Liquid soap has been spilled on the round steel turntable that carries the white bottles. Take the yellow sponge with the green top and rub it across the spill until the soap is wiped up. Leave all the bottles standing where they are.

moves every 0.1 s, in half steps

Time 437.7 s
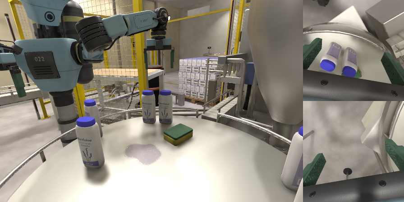C519 R382531363500600500600500500110e311487382 L510522434499600501600500501110e453486388

hold
L505504480498506499500e487484498
L514508451496514498496e472464498
L521512424496522500500e469468496
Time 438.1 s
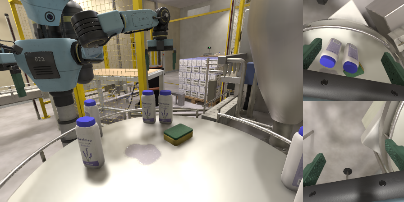C519 R382531363500600500600500500110e311487382 L512524427500600499600500493106e450483388

L527516406496528500494
L530518399496532500500
L528518398493532501500
L527518400493530501500
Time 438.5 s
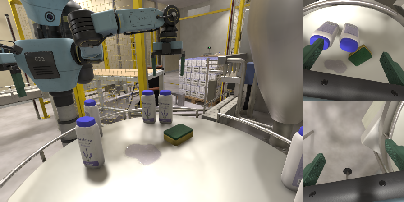C519 R382531363500600500600500500110e311487382 L518528405498600495595500470104e447482387

L527518400493530501496
L528518398493532501500
L530520399495532502497
L528532409494532504500
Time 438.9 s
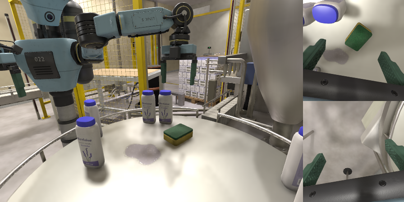C519 R382531363500600500600500500110e311487382 L525532383494600492585501448097e451484388

L522550422492536503500
L514574447492536503500
L507594472494534504496
L504592491496528505500
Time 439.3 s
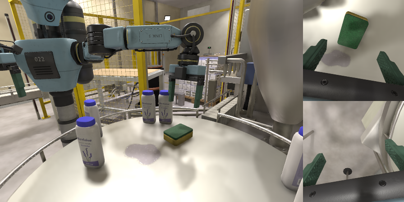C519 R382531363500600500600500500110e311487382 L527547373489599490571500429093e458491390

L503578499496524503500
L499552502497516501500
hold
L499502502
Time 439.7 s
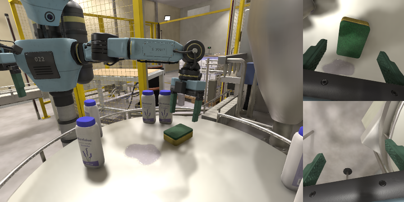C519 R382531363500600500600500500110e311487382 L527558373487599490561500421093e460497390

hold
hold
L495516496
L486542491
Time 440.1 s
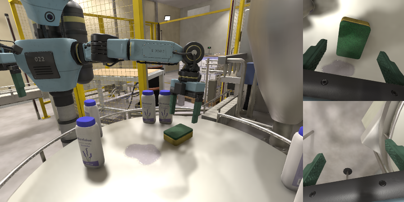C519 R382531363500600500600500500110e311487382 L526561372487599489562500421093e460498390

L482556491
L485554490500498500500
L490546493
L490542493500500500460
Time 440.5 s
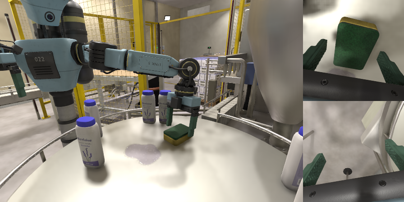C519 R382531363500600500600500500110e311487382 L523572371487599489562500422093e458504389

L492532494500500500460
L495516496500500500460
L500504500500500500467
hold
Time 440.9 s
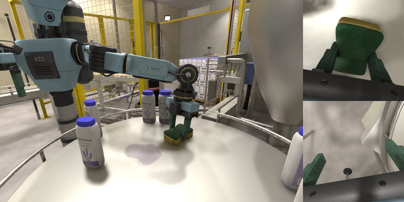C519 R382531363500600500600500500110e311487382 L522575370487599489562500422051e457506389

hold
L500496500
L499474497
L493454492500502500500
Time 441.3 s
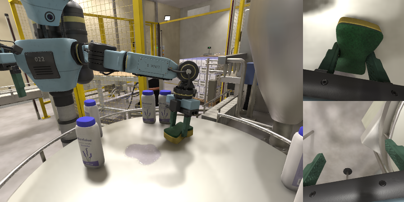C519 R382531363500600500600500500110e311487382 L522573370487599489562500422046e457505389

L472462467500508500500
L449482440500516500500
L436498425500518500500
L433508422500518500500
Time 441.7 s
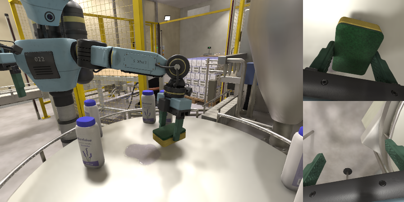C519 R382531363500600500600500500110e311487382 L513568358486599491554500416063e450502386

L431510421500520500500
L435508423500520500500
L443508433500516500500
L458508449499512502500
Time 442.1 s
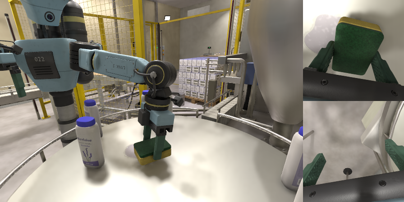C519 R382531363500600500600500500110e311487382 L498570340485599493541500409065e444504384

L477504474
L493500492
hold
L500500500
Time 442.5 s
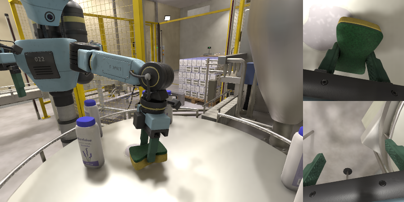C519 R382531363500600500600500500110e311487382 L496570338484598493539500408046e443504384

L502502501
L500512500
L500524500
L500528500
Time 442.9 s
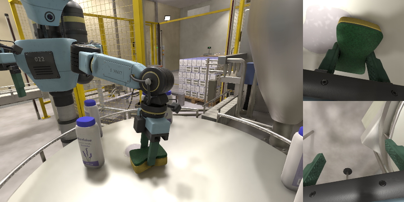C519 R382531363500600500600500500110e311487382 L496573338484598493539500408046e444506384

L505524504
L518514522
L533508542
L522506561
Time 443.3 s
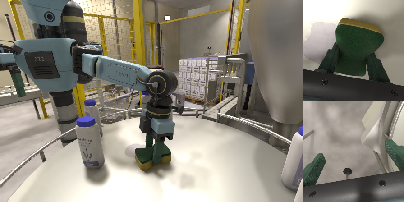C519 R381531363500600500600500500110e311487382 L499576342484598493539500408046e445507385

L501504573501500498500
L480504575
L467504570
L455504558
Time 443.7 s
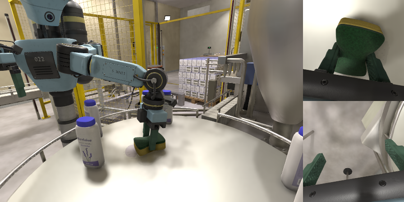C519 R382531363500600500600500500110e311487382 L495576359485599492540499408046e434505382

L445504542
L439504513
L441502485
L458504458
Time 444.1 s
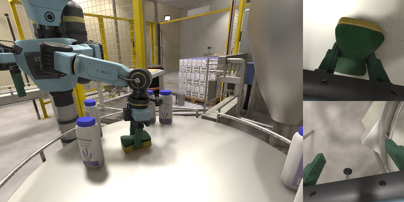C519 R382531363500600500600500500110e311487382 L483576360485599493539499408046e421503381

L478504439
L499502427
L517502426
L534504432
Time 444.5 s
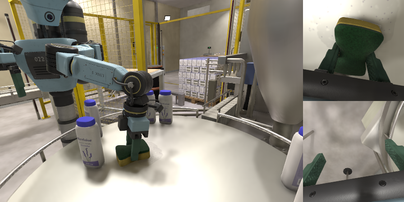C519 R382531363500600500600500500110e311487382 L483576347484599494539500408046e426505381

L545504442
L556502462
L561502489
L556504518
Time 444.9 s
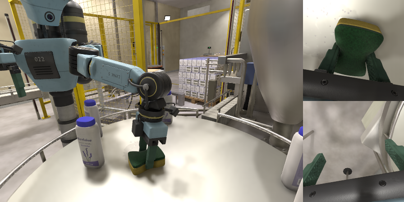C519 R382531363500600500600500500110e311487382 L496576339484599493539500408046e442507384

L545504541
L522502561
L499502572500500500500
L478504574
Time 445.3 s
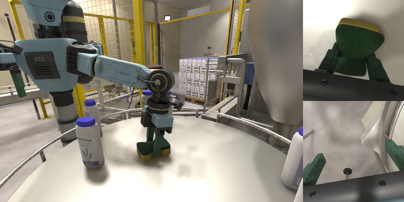C519 R382531363500600500600500500110e311487382 L499576352484598492539499408046e440506383

L467504570
L455502558
L444504540
L439504511
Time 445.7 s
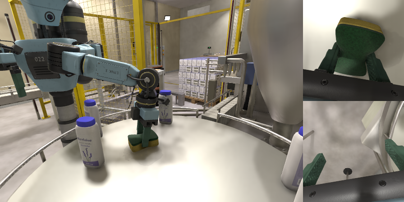C519 R382531363500600500600500500110e311487382 L490576362485598492539499408046e427504381

L441502483
L459504456
L479504437
L501502428
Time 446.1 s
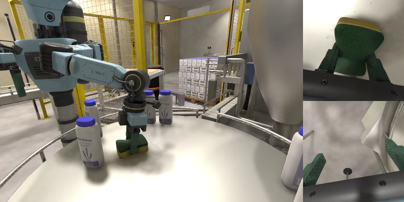C519 R382531363500600500600500500110e311487382 L482576354484599493539500408046e421504381

L519502427
L534504432
L545504442
L555502464
